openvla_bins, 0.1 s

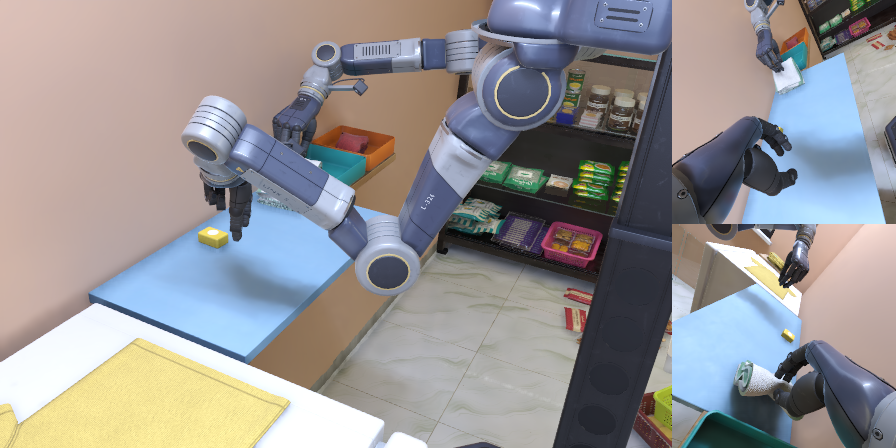R -86 -133 1398, -14 94 31, -48 21 -85, 12, tips 14 33 124, 24 59 125, 6 61 125, -10 43 56, -22 42 51. L -157 3 1050, -5 87 49, 3 49 -87, 27, tips 15 -26 124, 24 -68 125, 6 -68 125, -10 -41 66, -22 -40 59. Base. Camera 615, 5 -89 -46

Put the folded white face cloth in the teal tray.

132 123 141 130 128 127 0 128 128 128 128 128 128 128 128 128 128 128 128 128 128 128 128 128 128 128 128 128 72 128 128 128 128 128 128 128 128 128 128 128 128 128 128 128 128 128 128
